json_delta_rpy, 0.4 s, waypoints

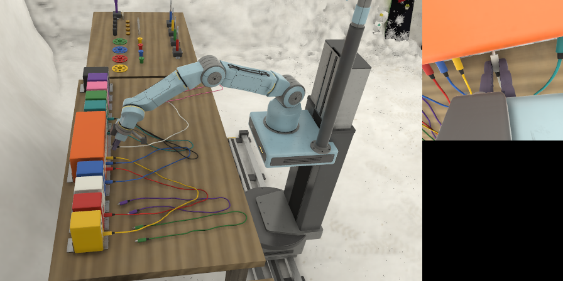R 806 127 54, 43 0 -90, -1 -100 0, 11. Base. Camera 721 1466 1138, -18 -77 -62, -98 17 7

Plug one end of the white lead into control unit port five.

{"arm": {"position": {"x": 20.5, "y": -0.2, "z": -0.5}, "grip": 0.00}, "base": {"forward": 0.0, "left": 0.1, "turn_left": 0.0}}
